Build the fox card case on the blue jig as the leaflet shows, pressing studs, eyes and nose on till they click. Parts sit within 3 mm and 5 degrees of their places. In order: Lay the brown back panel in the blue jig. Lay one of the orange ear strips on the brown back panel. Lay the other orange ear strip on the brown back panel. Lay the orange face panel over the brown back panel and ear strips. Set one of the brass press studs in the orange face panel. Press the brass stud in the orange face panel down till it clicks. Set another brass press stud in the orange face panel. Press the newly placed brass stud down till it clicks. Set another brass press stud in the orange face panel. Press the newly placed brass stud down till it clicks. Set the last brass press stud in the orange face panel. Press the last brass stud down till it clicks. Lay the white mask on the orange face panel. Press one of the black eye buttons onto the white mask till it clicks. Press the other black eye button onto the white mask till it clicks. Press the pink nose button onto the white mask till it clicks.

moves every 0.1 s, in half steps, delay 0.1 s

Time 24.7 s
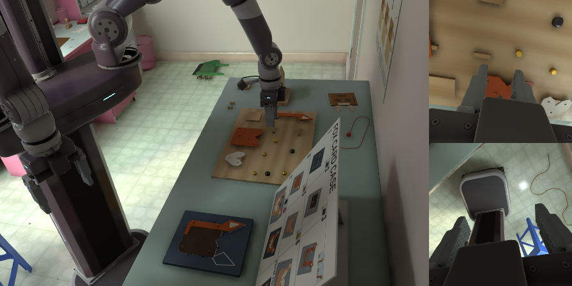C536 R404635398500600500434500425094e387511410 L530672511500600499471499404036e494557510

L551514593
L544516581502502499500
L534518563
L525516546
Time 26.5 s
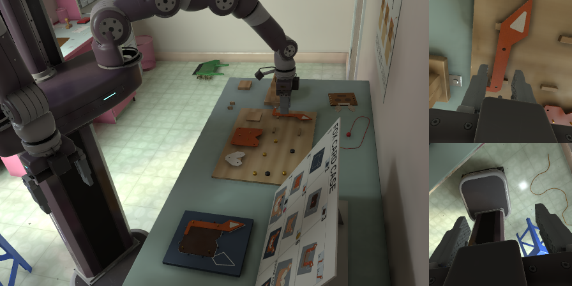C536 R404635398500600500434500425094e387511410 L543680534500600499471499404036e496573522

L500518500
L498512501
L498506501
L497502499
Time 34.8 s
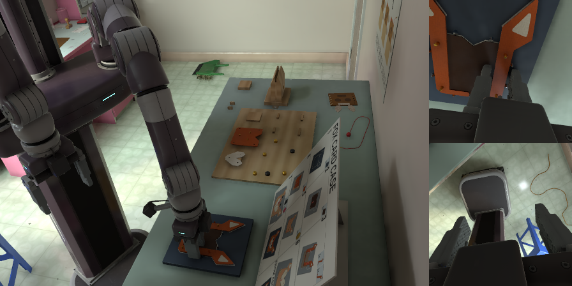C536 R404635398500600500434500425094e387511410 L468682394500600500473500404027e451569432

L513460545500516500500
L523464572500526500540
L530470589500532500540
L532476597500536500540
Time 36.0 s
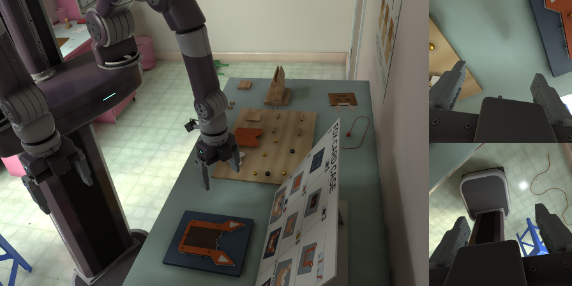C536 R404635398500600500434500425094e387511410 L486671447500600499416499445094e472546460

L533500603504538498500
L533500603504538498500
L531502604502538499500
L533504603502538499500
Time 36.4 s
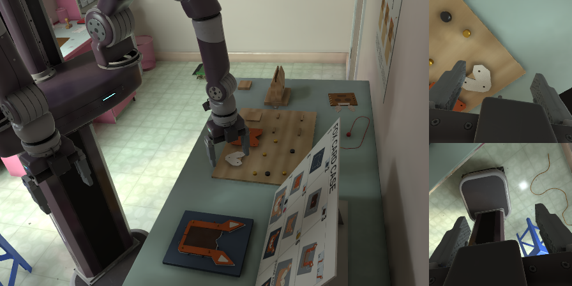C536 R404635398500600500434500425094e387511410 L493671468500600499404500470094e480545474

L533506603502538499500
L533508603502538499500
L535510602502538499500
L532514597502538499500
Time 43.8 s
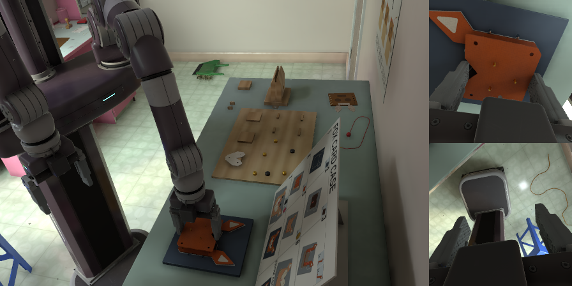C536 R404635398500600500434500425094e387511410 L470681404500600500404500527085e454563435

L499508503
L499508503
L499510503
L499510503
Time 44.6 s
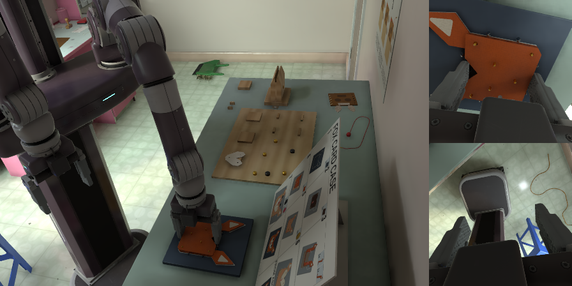C536 R404635398500600500434500425094e387511410 L469684404499600500404499527085e454566435

hold
hold
hold
hold
L500498500500500500510
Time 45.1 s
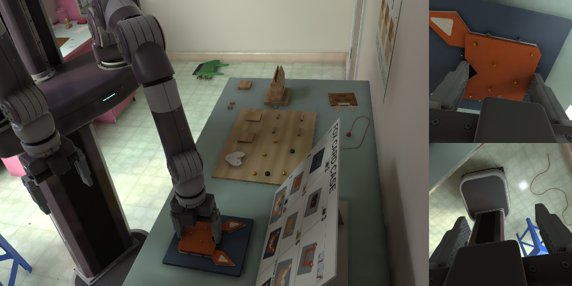C536 R404635398500600500434500425094e387511410 L469684404500600500404500527085e454566435

hold
hold
hold
L499494503
L499484503
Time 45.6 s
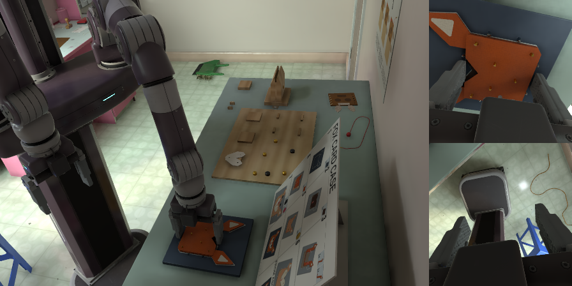C536 R404635398500600500434500425094e387511410 L470683404500600500404500527094e454566435

L501472506499494498500
L509464516500484500500
L517462527500474500460
L526468540500468500460
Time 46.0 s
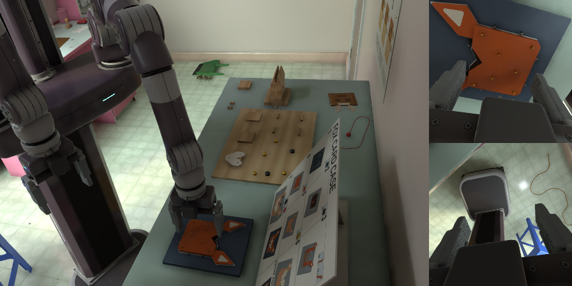C536 R404635398500600500434500425094e387511410 L471677406500600500401500517089e455559437

L531474549500464500460
L535480552500462500469
L535484552501462502500
L536488553501462502500
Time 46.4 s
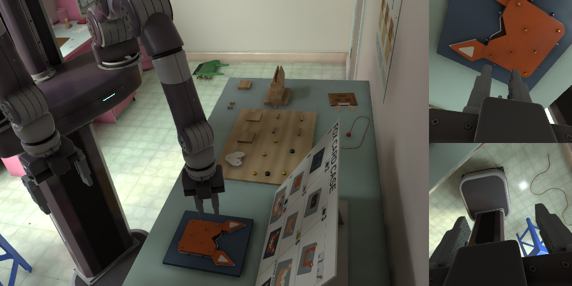C536 R404635398500600500434500425094e387511410 L478673417500600499401500490027e461553443

L536490553500462500500
L537492555502462499500
L536494553502462499500
L536496553500462500500
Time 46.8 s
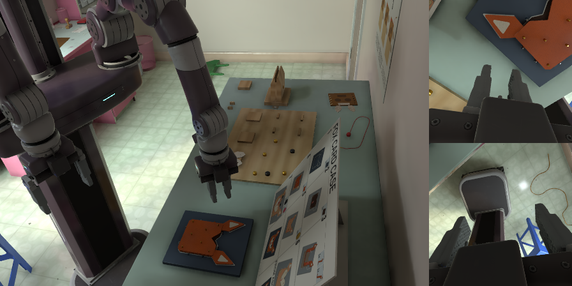C536 R404635398500600500434500425094e387511410 L486671427500600500407500463027e467551450

L536498553500462500500
L537500555502462499500
L537502555502462499500
L536502553500462500500
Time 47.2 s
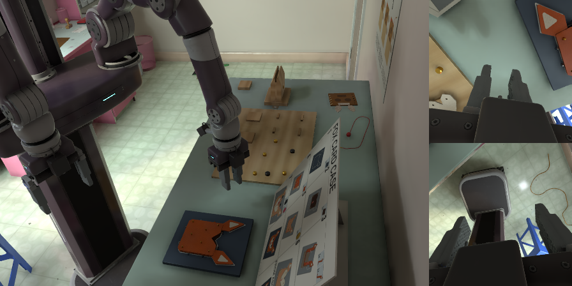C536 R404635398500600500434500425094e387511410 L494671438500600500421500439027e473550457

L536504553500462500500
L535508552502464499500
L535512552502462499500
L533514553500462500500
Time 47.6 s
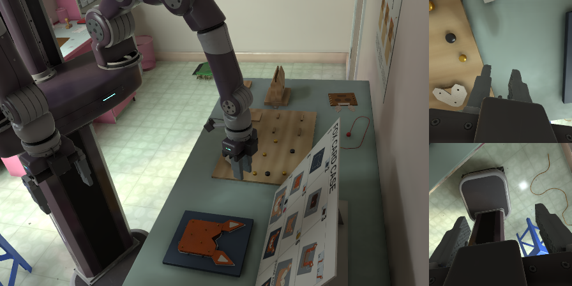C536 R404635398500600500434500425094e387511410 L502673449500600500441500420027e479552464

L531516549500462500500
L527518542501464497500
L520518532501466497500
L512516523500470500500
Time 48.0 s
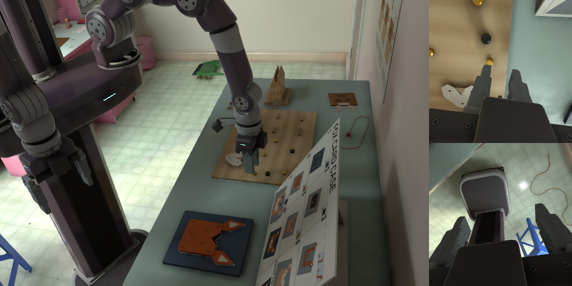C536 R404635398500600500434500425094e387511410 L508677458500600500464500407027e484555470

L508512514500480500500
hold
L499500503502498499500
hold
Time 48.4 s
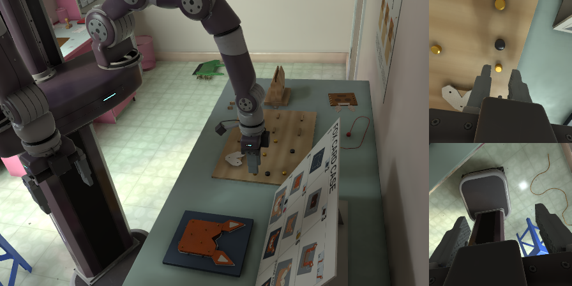C536 R404635398500600500434500425094e387511410 L509679460500600500473500404027e485557471

hold
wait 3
L497498499
hold
hold
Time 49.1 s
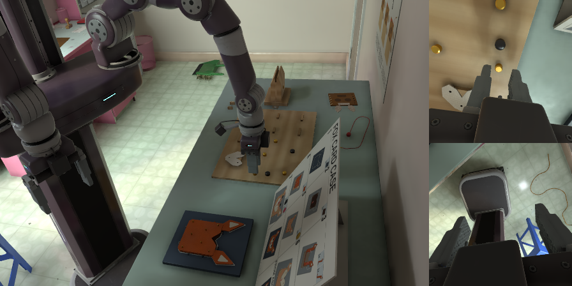C536 R404635398500600500434500425094e387511410 L509679459500600500473500404027e485557471

hold
L499508503
L498520505
L498522505
L499518503
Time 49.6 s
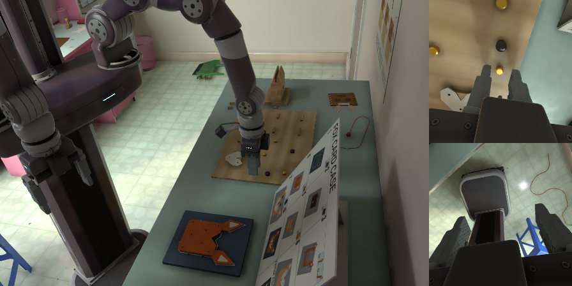C536 R404635398500600500434500425094e387511410 L509683460500600500473500404027e486560471

L498514501
L498508501
L498504501
hold
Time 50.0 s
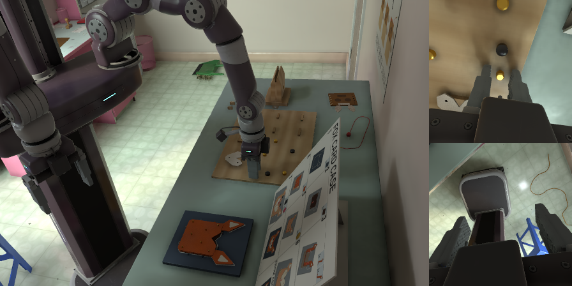C536 R404635398500600500434500425094e387511410 L509685460500600500473500404027e486563471

hold
L500498500499500498473
hold
hold
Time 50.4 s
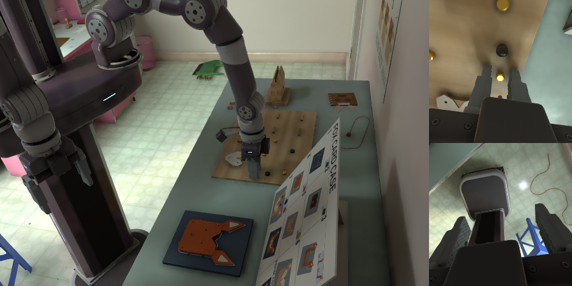C536 R404635398500600500434500425094e387511410 L509685460500600500473500404011e486563471

hold
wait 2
L497482499
L493464495
L477452478
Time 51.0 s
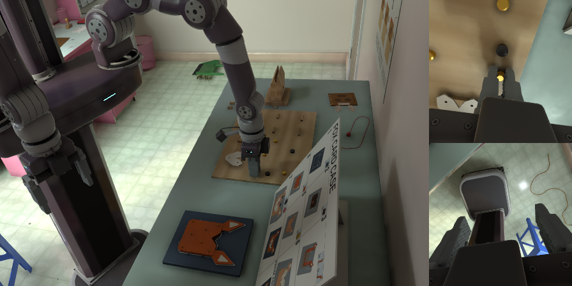C536 R404635398500600500434500425094e387511410 L509683460501600500473500404011e485559471

L458452461
L442460443
L432470432
L424478427499500503500
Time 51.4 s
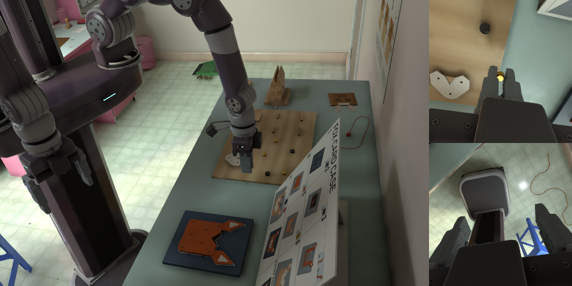C536 R404635398500600500434500425094e387511410 L500674451501600500473501404011e477551463

L423486426
L423492426
L423498426
L423504426
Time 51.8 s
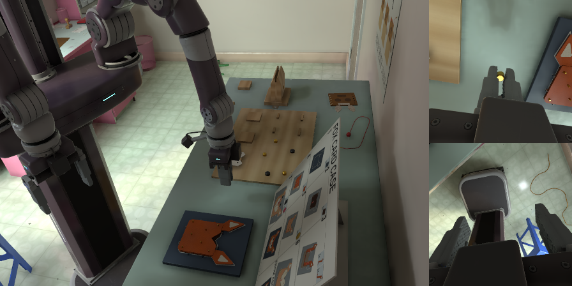C536 R404635398500600500434500425094e387511410 L485672436501600501473501404011e466549451

L427510428
L433516434
L439522442
L454526457
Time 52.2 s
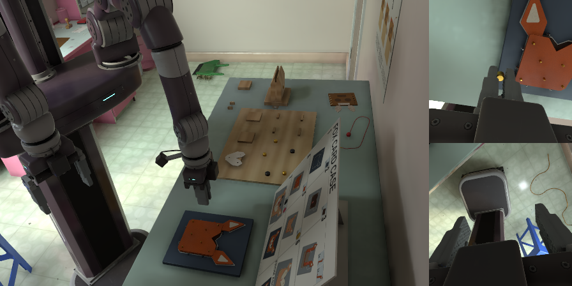C536 R404635398500600500434500425094e387511410 L471674422501600501473501404011e456553442

L469524471
L482518484
L492510493
hold
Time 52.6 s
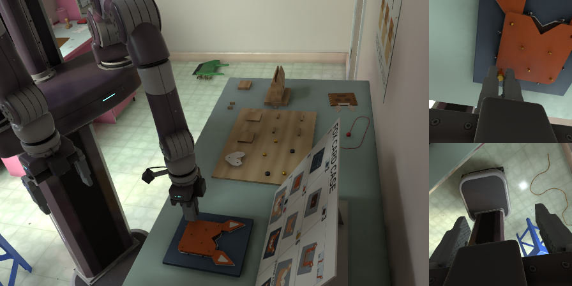C536 R404635398500600500434500425094e387511410 L465679416500600500473500404011e453557439

hold
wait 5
L499500503
L500506504500502500500
L500508504
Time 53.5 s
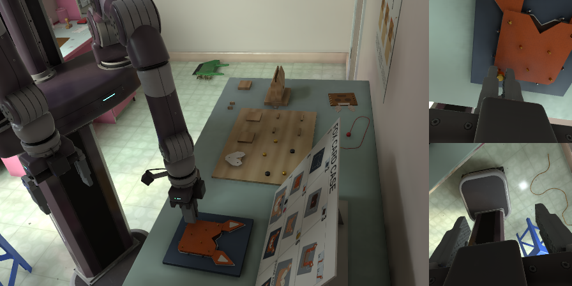C536 R404635398500600500434500425094e387511410 L465680416500600500473500404011e453558438

L499508503
L499508503
L498510501
L500508500
